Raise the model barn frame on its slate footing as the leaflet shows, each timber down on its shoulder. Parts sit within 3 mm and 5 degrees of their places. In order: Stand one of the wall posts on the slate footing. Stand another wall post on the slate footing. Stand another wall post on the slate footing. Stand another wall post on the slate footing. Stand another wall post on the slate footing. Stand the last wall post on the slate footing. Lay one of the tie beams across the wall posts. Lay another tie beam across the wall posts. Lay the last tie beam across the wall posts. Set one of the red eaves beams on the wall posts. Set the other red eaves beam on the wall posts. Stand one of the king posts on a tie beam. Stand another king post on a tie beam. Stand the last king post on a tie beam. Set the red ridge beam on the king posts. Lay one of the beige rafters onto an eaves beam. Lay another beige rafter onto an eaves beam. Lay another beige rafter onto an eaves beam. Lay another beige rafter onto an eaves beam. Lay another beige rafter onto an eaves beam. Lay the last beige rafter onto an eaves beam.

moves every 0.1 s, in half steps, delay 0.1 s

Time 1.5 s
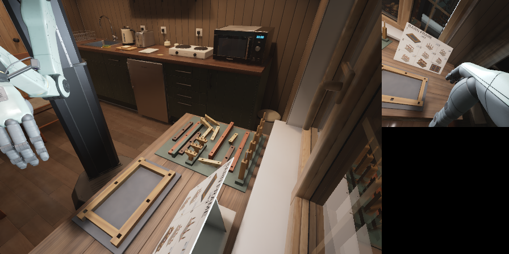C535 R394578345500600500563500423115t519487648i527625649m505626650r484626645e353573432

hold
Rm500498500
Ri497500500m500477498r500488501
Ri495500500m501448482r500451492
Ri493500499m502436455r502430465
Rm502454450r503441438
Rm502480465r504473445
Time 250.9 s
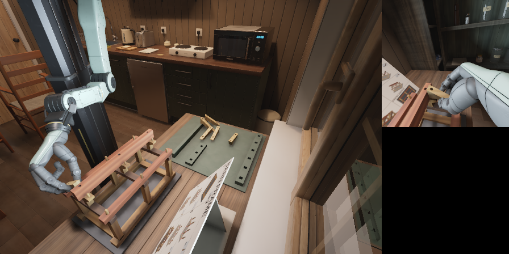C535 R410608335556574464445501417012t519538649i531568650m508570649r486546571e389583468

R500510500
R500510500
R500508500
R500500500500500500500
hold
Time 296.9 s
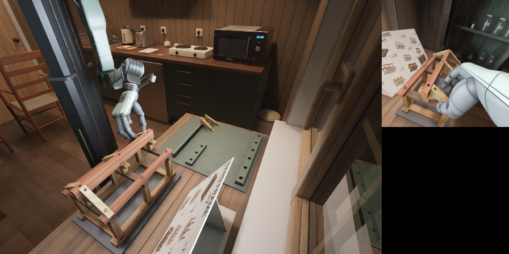C535 R445606396530593479448498415035t519528649i531583650m508583650r486547576e386585495

R548452551500496503500
R564466566500494503500r500500501
R573482577498492504500
R575498580498492504500
R578506580500490503500
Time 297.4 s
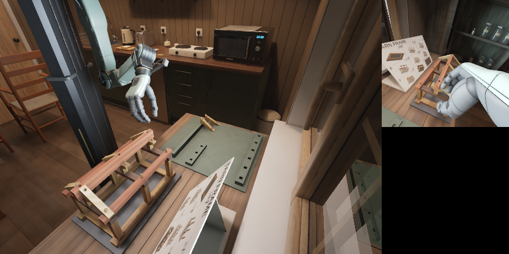C535 R459595410528593478451495413035t519529649i531583650m508583650r486548579e389585491

R577510579500490503500
R575512580500490503500
R577514582501490502500
R575516580503490503500
R575516580503490503500
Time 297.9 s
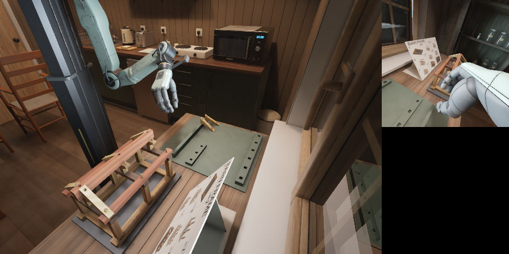C535 R481598435527594479459491409035t519529649i531583650m508583650r486548580e400585490

R577516579501492504500
R577514579502490506500
R577514582502490506500
R577516579504490507500
R576520577503490510500
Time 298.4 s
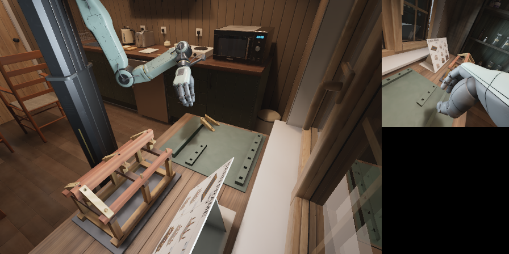C535 R502602457523595481467489406035t519529649i531583650m508583650r486548580e417581494

R576528577503490510500
R573538574502490512500
R564548566502490514500
R557556559502492514500
R547562547503492513500
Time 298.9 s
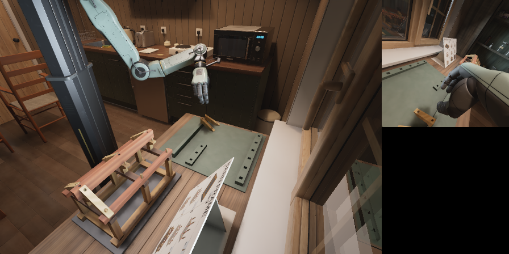C535 R521612476512598483477487404035t519529649i531583650m508583650r486548580e435574501

R534566534503492513500
R528568526502494514500
R521570519502496512500
R513570512502496509500
R505560506501498507500
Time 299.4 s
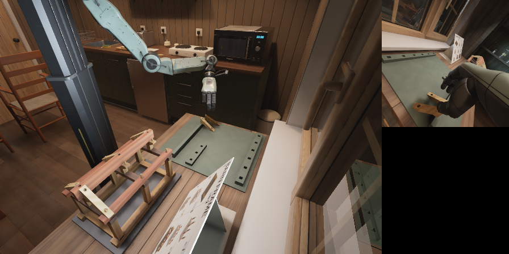C535 R529631485500599484483485403035t519529649i531583650m508583650r486548580e448565506

R501542502
R502522499
hold
hold
hold
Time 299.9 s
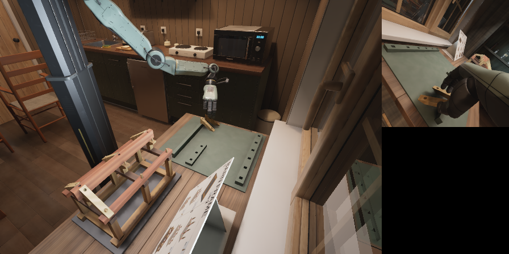C535 R530639485498599485484485402035t519529649i531583650m508583650r486548580e451563506

hold
R497516500500498500500t500502500i500496500m500497500
R497534500t500505500i500494500m500495500
R499542498502498499500i500494500m500495500
R500540500t500504500i500494500m500495500
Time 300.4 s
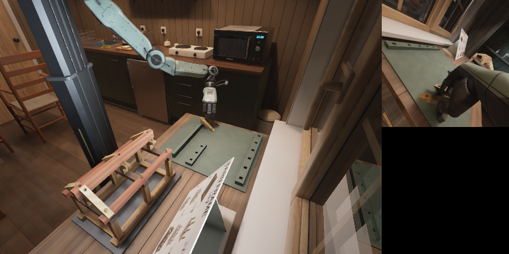C535 R529644485498599485485485402028t519532649i531578650m508580650r486548580e451563506

R499532498t500504500i500494500m500495500
R500520500t500504500i500493500m500495500
Rt500504500i500493500m500495500
Rt500504500m500495500
Rt500499500i500499499m500494500
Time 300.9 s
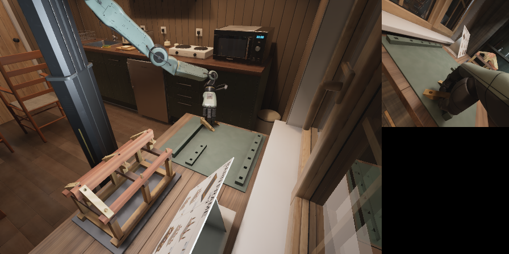C535 R529650485499599485485485402015t519536649i531570651m508572650r486548580e455560507

Rt501505499i499495498m500498499
R500502500t501515496i498491497m500495497r500501497
R500500500t502524492i498488496m500492495r500500496
R500492500t503525491i498487495m499491495
R500484500m499490495r500500497
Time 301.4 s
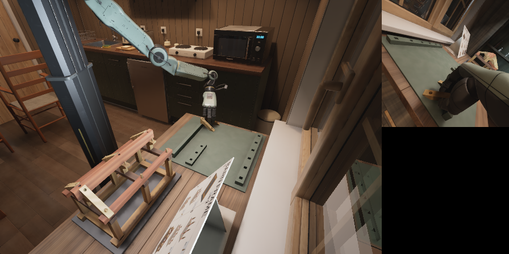C535 R529649485499599485485485402013t519538648i531568650m508570650r486548576e454560507

R500474500t503524492r500500497
R500468500r500500497
R500470500i497487496r500501497
R500476500r500501497
R500486500
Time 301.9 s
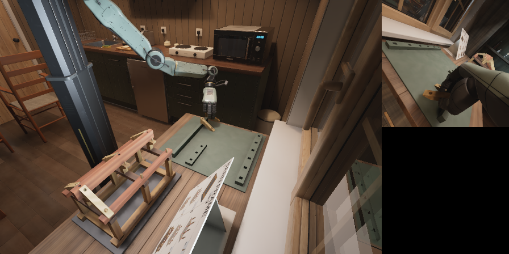C535 R529642485499599486485486402012t519538648i531568651m508570649r486549571e450564506

Rr500501497
hold
R500498500
Rt504524492r500502498
Rr500497501
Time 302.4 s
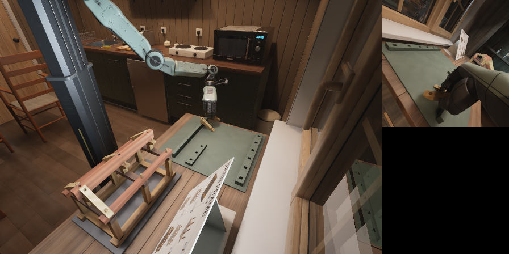C535 R529641485499599485485485402012t519538648i531568651m508570649r486550568e450564506

Rr500497501
hold
Rr500498501
hold
Rr500498501
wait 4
R499486498
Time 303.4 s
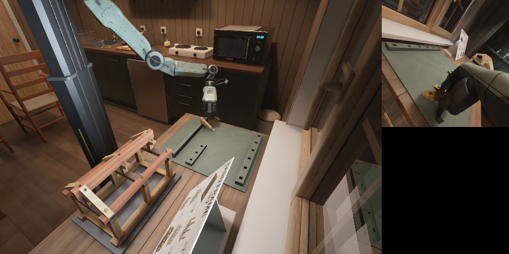C535 R529641485499599485485485402012t519538648i531568651m508570649r486546570e450564506

R496468493
R488452476
R478440461500502500500
R465440443500506500500
R456446430500508500500
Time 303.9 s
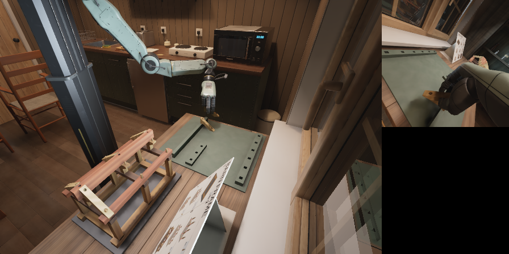C535 R526629479499599486484486402012t519538648i531568651m508570649r486546570e443569503

R451454421500508500500
R450460416498510501500
R451466413498510501500
R449470412500510500500
R448474413500510500500
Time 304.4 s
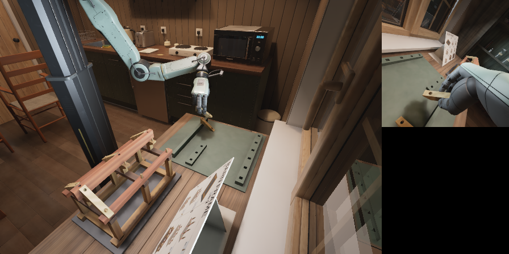C535 R511617454499599487475487404012t519538648i531568651m508570649r486546570e430577492

R449476415497508500500
R448476413497508500500
R448474413498510501500
R449474412498510501500
R451474413499510498500
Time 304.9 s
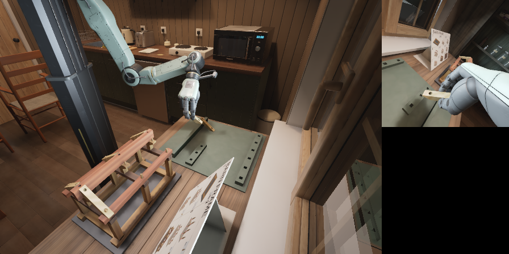C535 R498611432498599487468487406012t519538648i531568651m508570649r486546570e423579486

R449476415499510498500
R449474415498508501500
R449474415498508501500
R449474412499510498500
R449474412499510498500
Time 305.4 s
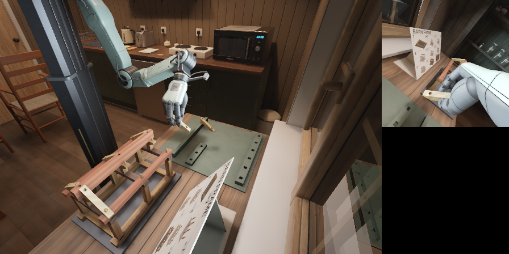C535 R482603406498599488459488410012t519538648i531568651m508570649r486546570e419580477

R449474415498510501500
R449474415498508501500
R451474413497508500500
R449474412499510498500
R448478413499510498500
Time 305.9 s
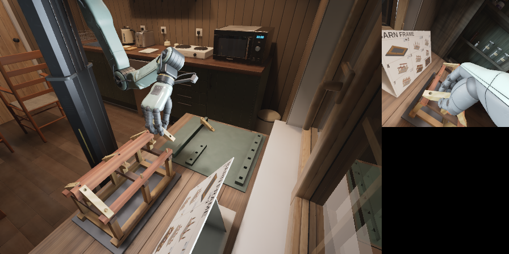C535 R468596382497599488451488413012t519538648i531568651m508570649r486546570e419577467

R448482413497510500500
R448486413498508501500
R449496412500506500500
R452510415499506498500
R463532437
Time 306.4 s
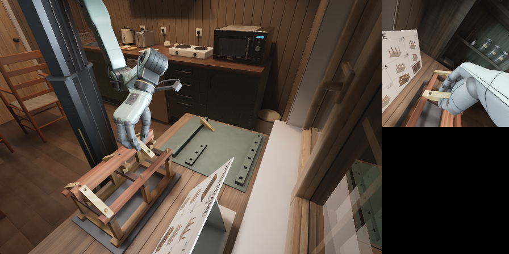C535 R453594358497599489445489417012t519538648i531568651m508570649r486546570e418573454

R478550461497502500500
R490548485498502501500
R500534500
R503518503
hold
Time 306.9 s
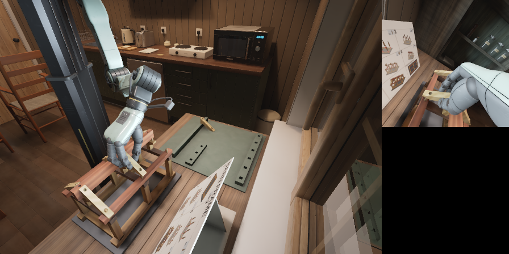C535 R450604353496599488444488418012t519538648i531568651m508570649r486546570e416574454

hold
hold
hold
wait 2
R498502501
R497504503
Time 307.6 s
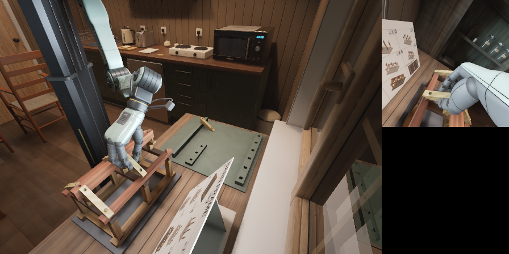C535 R450604353496599488444488418012t519538648i531568651m508570649r486546570e416574454

R497508503
R498510501
R500512500
R500512500
R500512500
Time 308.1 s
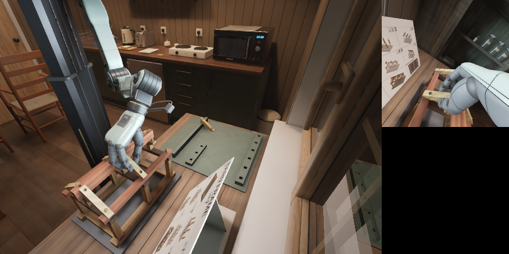C535 R450606353496599488444488418012t519538648i531568651m508570649r486546570e416574455

R500510500
R500510500
R500510500
R498510501
R498512501
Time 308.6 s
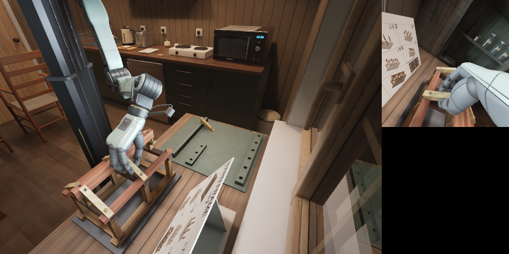C535 R450610353496599488444488418012t519538648i531568651m508570649r486546570e415575455

R500508500
R500500500
hold
hold
hold
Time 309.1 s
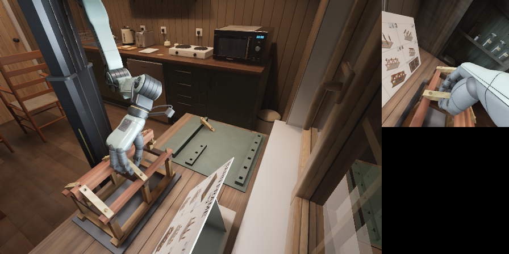C535 R450610353496599488444488418012t519538648i531568651m508570649r486546570e415575455

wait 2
R500500500t503519494i498490496m499492496
R500498500t501507498i499496499m500497499
Rt500499500i500501500m500501500
hold
Ri500501500m500501500
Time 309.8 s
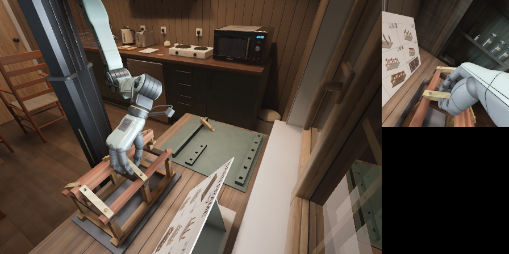C535 R450610353496599488444488418015t519536649i531569651m508571650r486546570e415575455

Rt501500500i500501500m500501500
Rt500498500i500503500m500503500
R500498500t500494500i500508500m500506500r500501503
R501492502t500491500i499512499m500509500r500501505
R501482502t501494500i499510499m500508500r500501506
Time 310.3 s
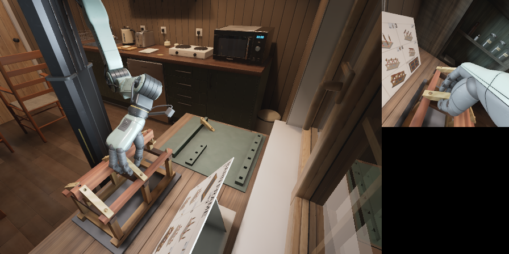C535 R450609353496599488444488418025t519532649i531575651m508576650r486546572e415575455

R501468502t501498500r500502505
R503456503t501501500i500502500r500502504
R510442518t500502500r500501503
R521436537
R536460561499498498500
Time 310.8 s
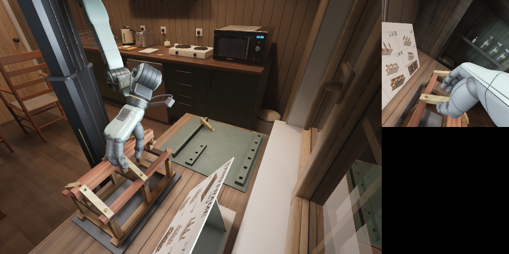C535 R451600355497599488444488418035t519529649i530583650m508583650r486548579e417574454

R547494581
R553516591500500497500
R553524591499500496500
R552528590498500494500
R550526591496500493500
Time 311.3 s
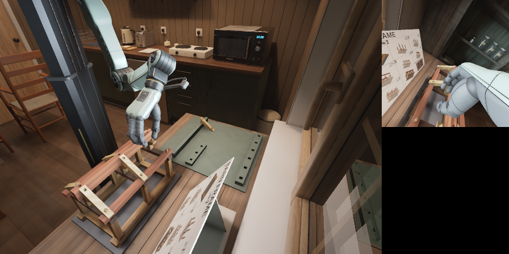C535 R463597375499599486444488418035t519529649i530583650m508583650r486548579e418577465

R550526591498498491500
R550526591498498491500
R550526591498498488500
R552526590497498487500
R549526589498500486500
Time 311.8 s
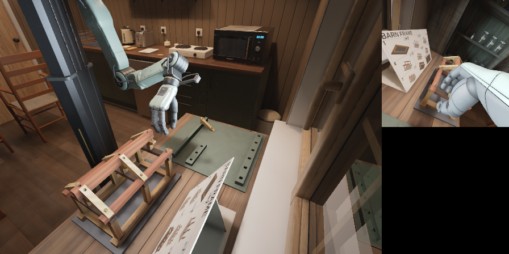C535 R479604402509598481444489418035t519529649i530583650m508583650r486548579e415581479

R549526589499500483500
R549526589500498484500
R549526589500496484500
R551526588503498485500
R551528588504498486500
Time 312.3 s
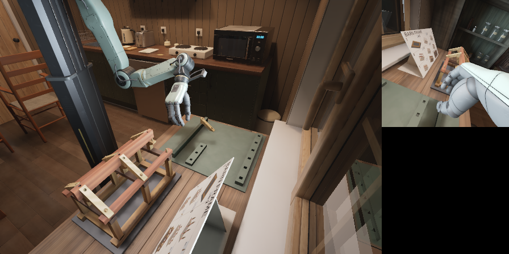C535 R493611427523595479444495417035t519529649i530583650m508583650r486548579e413582487

R551526588507496489500
R551526585508496494500
R552524587510498497500
R555522587513498502500
R555524587512496511500
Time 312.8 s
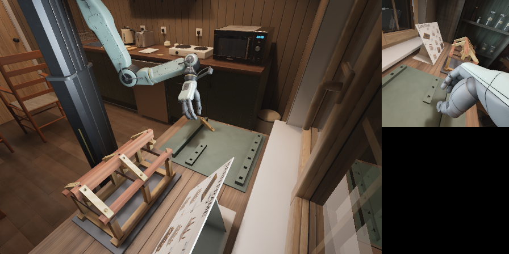C535 R507618451529594485445504416035t519529649i530583650m508583650r486548579e421580491

R554524583511496517500
R547532568511498519500
R538538554511500522500
R530542542509500524500
R522544526507498520500
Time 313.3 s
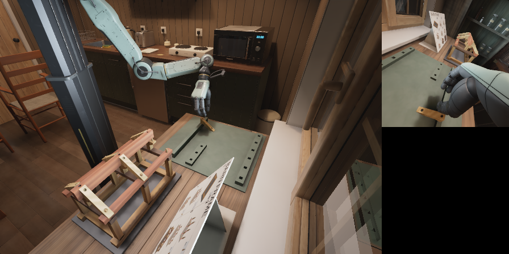C535 R519627471512599494446502416035t519529649i530583650m508583650r486548579e442570496

R512546514505498519500
R505540506503500516500
R504530502502500509500
R501522502
hold
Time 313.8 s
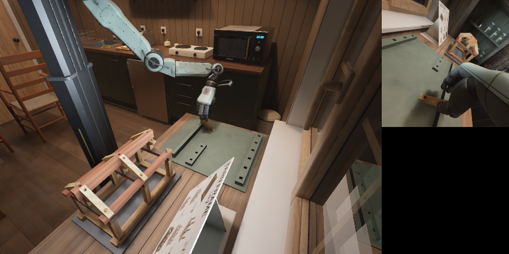C535 R522638474498600497446497416035t519529649i530583650m508583650r486548579e452563497

R500500500500500500500
hold
hold
hold
R497516500t500504500i500496500m500497500
